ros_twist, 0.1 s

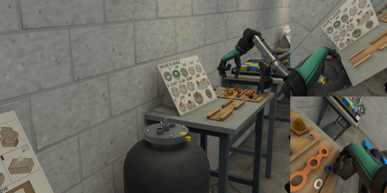R 481 -207 4, 0 0 -100, 37 -93 0, 6, tips 17 31 107, 18 61 108, 6 43 73, -10 40 66, -21 39 59. L 339 399 231, 0 -1 -100, -99 -17 1, 44, tips 15 -17 125, 24 -76 125, 6 -77 125, -10 -40 66, -22 -39 60. Base. Camera -559 1799 567, 71 -66 -26, -69 -73 -3

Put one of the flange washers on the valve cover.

right_twist: {linear: {x: 0.000, y: 0.000, z: 0.000}, angular: {x: 0.00, y: 0.00, z: 0.00}}
right_gripper: {position: 0.000}
right_thumb: {thumb_x: 0.000, thumb_y: 0.000, thumb_z: 0.000}
right_index: {index_x: 0.000, index_y: 0.000, index_z: 0.000}
right_middle: {middle_x: 0.000, middle_y: 0.000, middle_z: -0.012}
right_ring: {ring_x: 0.000, ring_y: 0.000, ring_z: 0.000}
right_little: {little_x: 0.000, little_y: 0.000, little_z: 0.000}
left_twist: {linear: {x: 0.000, y: 0.000, z: 0.000}, angular: {x: 0.00, y: 0.00, z: 0.00}}
left_gripper: {position: 0.044}
left_thumb: {thumb_x: 0.000, thumb_y: 0.000, thumb_z: 0.000}
left_index: {index_x: 0.000, index_y: 0.000, index_z: 0.000}
left_middle: {middle_x: 0.000, middle_y: 0.000, middle_z: 0.000}
left_ring: {ring_x: 0.000, ring_y: 0.000, ring_z: 0.000}
left_little: {little_x: 0.000, little_y: 0.000, little_z: 0.000}
cmd_vel: {linear: {x: 0.000, y: 0.000}, angular: {z: 0.00}}
